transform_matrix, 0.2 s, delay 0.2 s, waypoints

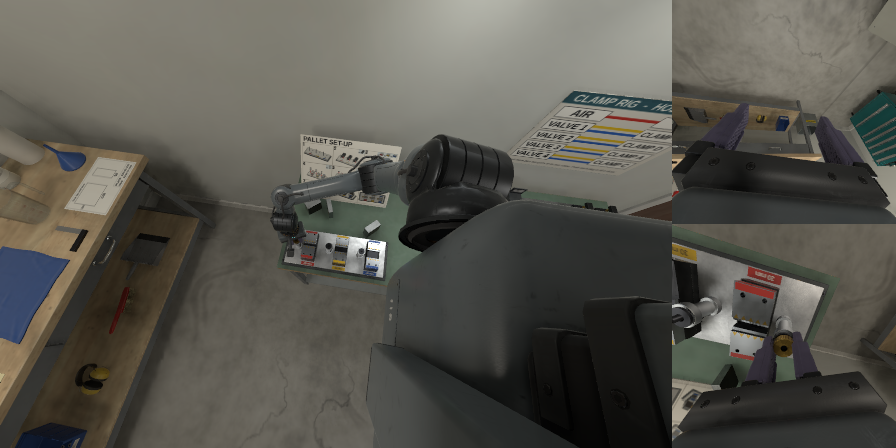R 377 -293 123, 0 0 -100, 90 44 0, 26. L 337 423 304, 36 22 -91, -14 97 18, 94. Base. Head -80 69. Camera 170 -55 998, 6 -36 -93, -98 -17 0
right matrix: -0.443 0.896 0.000 0.377 0.896 0.443 0.002 -0.293 0.002 0.001 -1.000 0.123; gripper: 0.026
left matrix: -0.923 -0.137 0.359 0.337 -0.060 0.974 0.218 0.423 -0.379 0.180 -0.908 0.304; gripper: 0.094
base: 0.000 0.000 0.000
head: -1.397 1.200

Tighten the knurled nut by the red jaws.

right matrix: -0.455 0.890 -0.001 0.376 0.890 0.455 0.002 -0.292 0.002 0.000 -1.000 0.123; gripper: 0.034
left matrix: -0.926 -0.133 0.354 0.337 -0.060 0.976 0.210 0.423 -0.373 0.173 -0.911 0.304
head: -1.390 1.200
